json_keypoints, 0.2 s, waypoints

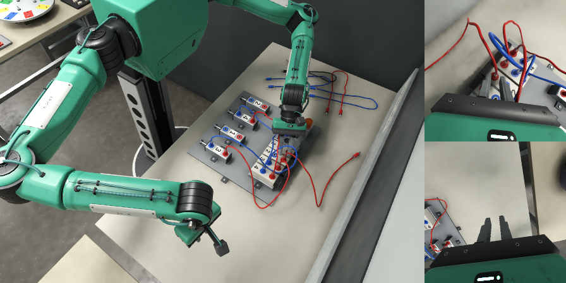R 566 -441 213, 1 1 -100, -12 -99 -1, 20. L 609 1 92, 29 -49 -82, -86 -51 0, 20. Base. Camera 725 -598 956, -34 46 -82, 81 59 -1
{"right": {"points": [564.8, -442.3, 333.4, 568.8, -421.1, 213.7, 563.8, -460.3, 213.1]}, "left": {"points": [573.5, 59.9, 191.1, 591.3, -8.9, 92.4, 625.9, 11.5, 92.5]}, "base": [0.0, 0.0, 0.000]}

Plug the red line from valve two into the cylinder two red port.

{"right": {"points": [564.5, -441.8, 333.7, 568.5, -420.7, 214.0, 563.6, -459.9, 213.4]}, "left": {"points": [567.6, 71.8, 230.9, 583.2, 5.8, 129.9, 617.8, 26.2, 129.9]}, "base": [0.0, 0.0, -0.001]}
